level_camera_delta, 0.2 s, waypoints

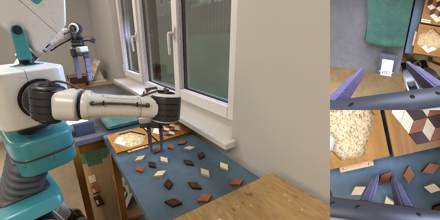R -71 488 874, 0 100 0, 99 0 10, 36. L -472 189 1204, 0 100 0, 69 0 -72, 128. Base. Camera 505, -2 33 94, 100 6 0

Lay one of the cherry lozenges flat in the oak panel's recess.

R500500500500500500464 B500500500
